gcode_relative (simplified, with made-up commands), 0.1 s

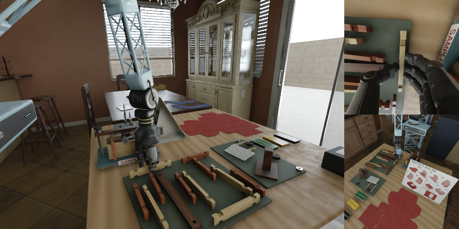R 561 38 42, 1 0 -100, -7 100 0, 8, tips 0 -17 176, 30 15 178, 0 14 178, -30 15 178. Base. Camera 411 -574 439, 37 88 -29, 92 -40 -4

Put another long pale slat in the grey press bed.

G91 G1 X0.0 Y0.0 Z9.0 A0.0 B0.0 C0.0 S0.0
